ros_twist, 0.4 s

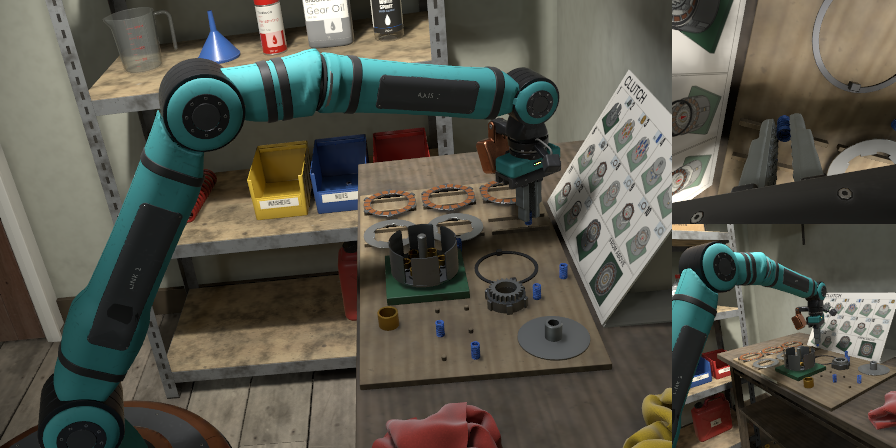R 919 55 69, 0 0 -100, -96 -29 1, 13. Camera 402 -1146 793, 12 87 -48, 97 -20 -13

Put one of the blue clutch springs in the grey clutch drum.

twist: {linear: {x: -0.202, y: -0.085, z: 0.084}, angular: {x: 0.00, y: 0.00, z: 0.00}}
gripper: {position: 0.010}
